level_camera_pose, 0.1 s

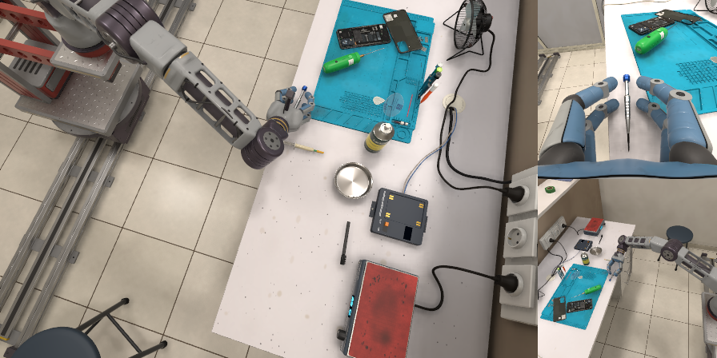R 63 745 460, 38 47 80, 90 0 -43, 25, tips 18 -21 147, 18 21 147, -18 21 146, -18 -21 146. Base. Camera 773, -3 96 29, 100 3 0
R516686365538547580590500457025t500500500i500500500m500500500r500500500 B500500500

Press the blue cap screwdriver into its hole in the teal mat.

R516685365538547580590500457025m500501500
